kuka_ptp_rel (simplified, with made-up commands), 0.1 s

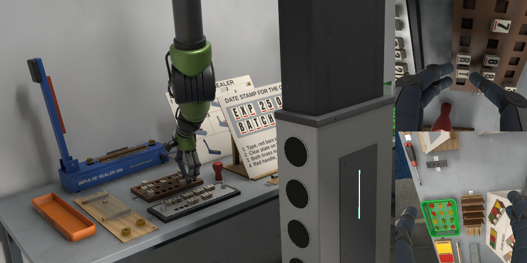R joints 42 64 22 -28 -115 -47, 529 -683 361, 0 0 -100, 100 0 0, 126, tips 0 -75 146, 12 74 147, -12 74 147. L joints -32 6 65 -32 -40 -129, 484 12 40, 0 0 -100, 100 0 0, 23, tips 0 21 145, 12 -19 146, -12 -20 147. Torso joints 841. Base. Camera -760 778 605, 80 -53 -28, -57 -82 -9

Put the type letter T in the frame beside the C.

R: PTP_REL {A1 0.00, A2 0.05, A3 -0.10, A4 0.01, A5 0.05, A6 0.03}
L: PTP_REL {A1 -0.04, A2 0.24, A3 -0.81, A4 -0.40, A5 0.45, A6 0.54}
L: GRIP(23.0)
